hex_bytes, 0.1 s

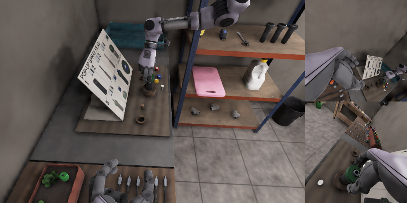R 9 579 724, -1 100 1, -21 0 -98, 62, tips 15 8 124, 24 85 125, 5 85 125, -11 40 66, -27 38 59. L -29 333 129, 19 42 89, 98 0 -21, 52, tips 15 -14 125, 23 -80 126, 5 -81 125, -11 -40 66, -27 -37 60. Base. Camera 1563, 3 73 68, 100 -4 0

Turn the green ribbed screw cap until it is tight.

8037FB8038048035605A8800800800800800800800800800800800800800800800800800800800800800753800800800800800800800800800800800800800800800800800800
